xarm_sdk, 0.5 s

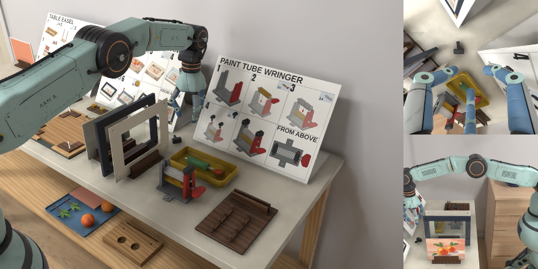R 642 194 117, -5 -2 -100, 64 -77 -2, 54, tips 0 -35 147, 30 17 147, -30 17 147. Base. Camera -18 -660 697, 55 66 -52, 77 -64 0
arm.set_servo_cartesian([642.5, 193.7, 117.1, -178.9, 3.0, 40.1])
arm.set_gripper_position(322)
arm.move_thumb(0.0, -35.1, 146.7)
arm.move_index(30.1, 17.0, 146.8)
arm.move_middle(-30.4, 17.3, 146.7)
base.move(0.0, 0.0, 0.0)

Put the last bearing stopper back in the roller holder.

arm.set_servo_cartesian([620.8, 242.3, 68.2, -178.9, 2.7, 38.9])
arm.set_gripper_position(320)
arm.move_index(30.1, 17.0, 147.0)
arm.move_middle(-29.9, 17.6, 146.7)
